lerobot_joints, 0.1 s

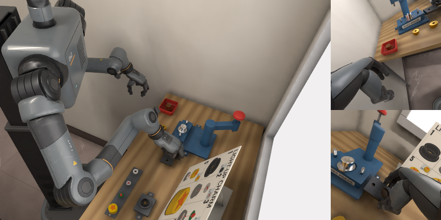R joints 21 46 -64 118 0 -82 102, 480 -122 34, 5 10 -99, 90 -43 0, 43, tips 16 16 124, 26 76 124, 6 76 124, -13 40 61. L joints -42 12 -20 141 -7 -68 15, 314 236 44, -11 -1 -99, -99 -5 11, 40, tips 17 -18 123, 26 -75 124, 6 -75 125, -13 -40 67. Torso joints 726. Base. Camera 386 -759 932, 6 70 -71, 100 -2 6
{"right_j1.pos": 21.0, "right_j2.pos": 46.1, "right_j3.pos": -64.2, "right_j4.pos": 117.7, "right_j5.pos": -0.1, "right_j6.pos": -82.1, "right_j7.pos": 101.6, "right_grip.pos": 45, "right_thumb_x.pos": 15.7, "right_thumb_y.pos": 16.1, "right_thumb_z.pos": 123.6, "right_index_x.pos": 26.2, "right_index_y.pos": 75.5, "right_index_z.pos": 124.4, "right_middle_x.pos": 5.6, "right_middle_y.pos": 75.7, "right_middle_z.pos": 124.2, "right_ring_x.pos": -13.2, "right_ring_y.pos": 40.2, "right_ring_z.pos": 60.6, "left_j1.pos": -42.4, "left_j2.pos": 12.4, "left_j3.pos": -19.7, "left_j4.pos": 141.0, "left_j5.pos": -7.4, "left_j6.pos": -67.6, "left_j7.pos": 15.4, "left_grip.pos": 42, "left_thumb_x.pos": 16.6, "left_thumb_y.pos": -18.2, "left_thumb_z.pos": 123.4, "left_index_x.pos": 26.1, "left_index_y.pos": -75.3, "left_index_z.pos": 124.3, "left_middle_x.pos": 5.6, "left_middle_y.pos": -75.0, "left_middle_z.pos": 124.7, "left_ring_x.pos": -13.1, "left_ring_y.pos": -40.2, "left_ring_z.pos": 66.7, "t1.pos": 726.4, "forward.pos": 0.0, "left.pos": 0.0, "turn_left.pos": 0.0}

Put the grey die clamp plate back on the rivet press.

{"right_j1.pos": 24.8, "right_j2.pos": 45.5, "right_j3.pos": -62.5, "right_j4.pos": 121.7, "right_j5.pos": 4.8, "right_j6.pos": -91.4, "right_j7.pos": 97.6, "right_grip.pos": 30, "right_thumb_x.pos": 22.8, "right_thumb_y.pos": 66.7, "right_thumb_z.pos": 102.4, "right_index_x.pos": 24.2, "right_index_y.pos": 48.5, "right_index_z.pos": 116.4, "right_middle_x.pos": 5.6, "right_middle_y.pos": 49.7, "right_middle_z.pos": 114.2, "right_ring_x.pos": -13.2, "right_ring_y.pos": 41.2, "right_ring_z.pos": 57.6, "left_j1.pos": -42.4, "left_j2.pos": 12.4, "left_j3.pos": -19.7, "left_j4.pos": 140.7, "left_j5.pos": -7.4, "left_j6.pos": -67.3, "left_j7.pos": 15.4, "left_grip.pos": 42, "left_thumb_x.pos": 16.7, "left_thumb_y.pos": -18.1, "left_thumb_z.pos": 123.4, "left_index_x.pos": 25.9, "left_index_y.pos": -75.0, "left_index_z.pos": 124.3, "left_middle_x.pos": 5.6, "left_middle_y.pos": -75.0, "left_middle_z.pos": 124.8, "left_ring_x.pos": -13.2, "left_ring_y.pos": -40.4, "left_ring_z.pos": 65.9, "t1.pos": 728.1, "forward.pos": 0.0, "left.pos": 0.0, "turn_left.pos": 0.0}
